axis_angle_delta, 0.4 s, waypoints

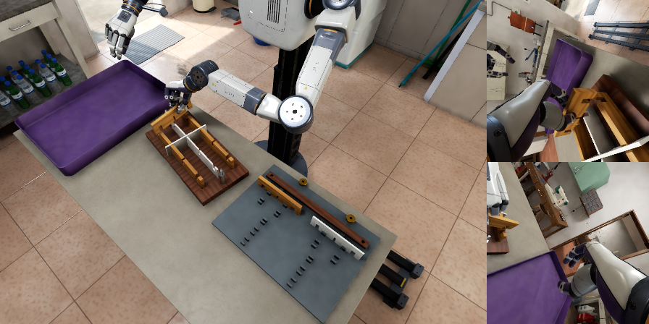R 485 -365 286, 45 -15 -88, 79 53 31, 37, tips 15 21 124, 24 72 125, 6 73 125, -10 40 66, -21 39 60. L 456 -143 135, 47 -9 -88, 17 99 -1, 7, tips 16 -34 124, 23 -56 126, 7 -55 125, -10 -43 56, -22 -41 51. Base. Camera 907 588 905, -44 -40 -80, -66 75 -1

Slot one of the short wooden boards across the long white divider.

right position: 0.0 0.0 0.0; gripper: 3.7; thumb: 0.0 0.0 0.0; index: 0.0 0.0 0.0; middle: 0.0 -0.1 0.0; ring: 0.0 0.0 0.0; little: 0.1 0.0 -0.1
left position: 0.0 0.0 -0.5; rotation: -0.33 -0.70 -0.64 3.5; gripper: 0.0; thumb: 0.0 -1.7 -0.6; index: -0.2 1.0 -0.4; middle: -0.1 0.7 -0.3; ring: 0.0 0.0 0.0; little: 0.1 0.1 0.1
base: 0.0 0.0 0.0
